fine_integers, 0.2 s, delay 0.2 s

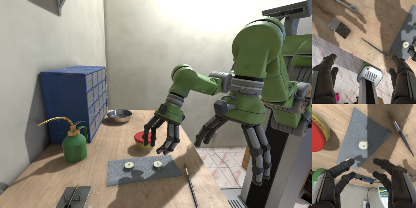R 671 276 92, 37 30 -88, -63 78 0, 43, tips 18 -30 147, 18 29 147, -18 29 147, -18 -29 147. L 524 434 163, 8 4 -100, 47 -89 0, 126, tips 18 74 147, 18 -74 147, -18 -74 147, -18 74 147. Camera 739 729 376, -12 -95 -29, -99 11 5
67096,27554,9227,-8815,25098,2268,4316,1842,-2991,14663,1842,2925,14664,-1842,2925,14664,-1842,-2949,14673,52429,43385,16325,-30291,-7473,-1325,12610,1842,7400,14657,1842,-7408,14653,-1842,-7409,14653,-1842,7408,14653

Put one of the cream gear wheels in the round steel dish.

67100,27576,5852,-8819,25104,2262,4368,1842,-2942,14656,1842,2958,14671,-1842,2958,14671,-1842,-2933,14670,52435,43374,13006,-30288,-7468,-1332,12610,1842,7401,14657,1842,-7409,14653,-1842,-7409,14653,-1842,7408,14653
